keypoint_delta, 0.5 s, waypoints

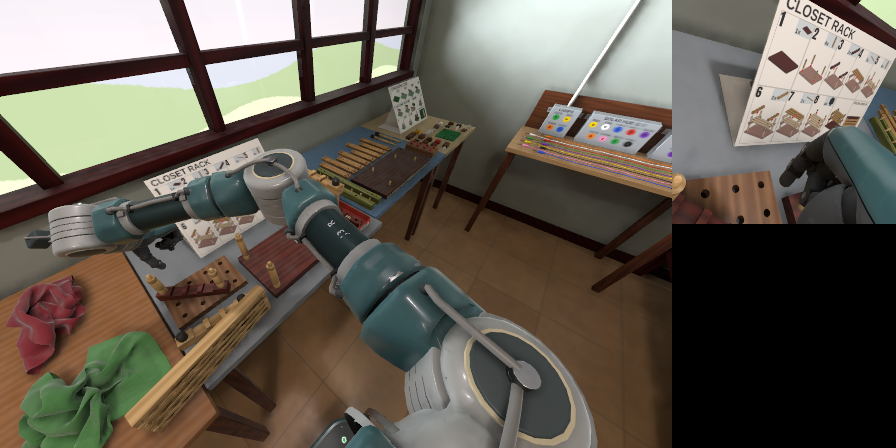R -428 457 354, 0 100 0, -13 0 99, 26, tips 15 19 124, 15 76 125, 7 44 74, -10 40 66, -21 39 59. Base. Camera 667, 0 70 71, 100 0 0

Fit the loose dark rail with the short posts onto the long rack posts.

R501672499497499494495499503t500501500i500500500m500500500r500500500l501500500 B500500500
